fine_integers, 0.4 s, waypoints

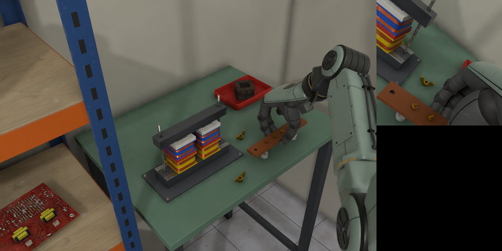R 559 -210 846, 0 0 -100, 98 22 0, 27, tips 20 32 148, 31 78 150, 9 78 150, -13 49 74. Base. Camera 2 288 1440, 72 -33 -61, -45 -89 -6
55905,-20979,84608,19632,24515,36,2684,1966,3212,14827,3103,7797,14962,852,7813,14953,-1345,4860,7434,0,0,0

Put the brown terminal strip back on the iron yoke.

56737,-17157,92195,19639,24530,34,1215,2150,4964,14441,2982,6881,14774,765,6907,14632,-1346,4987,6946,8,0,5
